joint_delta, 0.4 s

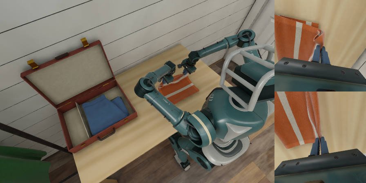R joints 110 31 -117 107 92 -67 -16, 465 -114 91, 18 -1 -98, 98 0 18, 6. L joints 113 23 -119 101 -83 65 -16, 477 79 100, 18 1 -98, 98 0 18, 5. Torso joints 333. Base. Camera -37 514 1006, 51 -20 -84, -49 -87 -9

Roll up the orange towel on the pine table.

R442452485354518531406498 L424457496346510486401499 T499 B500500500
